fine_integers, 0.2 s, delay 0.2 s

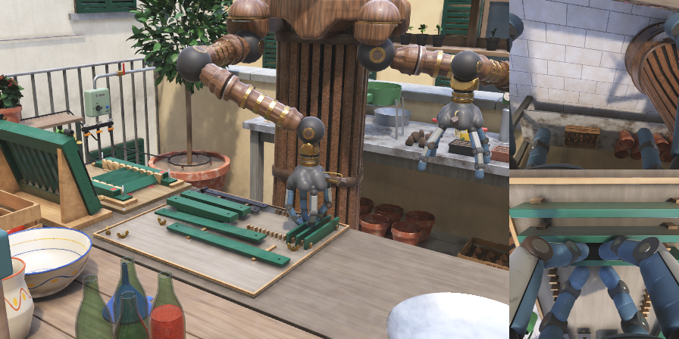R 534 149 48, 0 0 -100, 51 -86 0, 26, tips 0 -23 179, 22 0 178, 0 23 179, -23 0 179. L 395 550 244, 0 0 -100, 63 -77 0, 195, tips 0 110 179, 110 0 179, 0 -110 179, -110 0 179. Base. Camera 2085 582 728, -89 -35 -31, -37 93 1
53371,14892,4838,-30251,-8386,-13,2578,0,-2268,17859,2180,-33,17841,8,2270,17879,-2251,37,17863,39522,54979,24368,-29551,-10569,37,19540,0,10972,17885,10978,2,17881,0,-10974,17883,-10984,1,17878,0,0,0

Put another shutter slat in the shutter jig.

53376,14877,4660,-30244,-8391,-27,2453,0,-2070,17858,2075,-3,17918,12,2025,17878,-2007,40,17862,39530,54998,24365,-29552,-10572,44,19540,0,10972,17885,10978,2,17881,0,-10974,17883,-10984,1,17878,5,-5,1
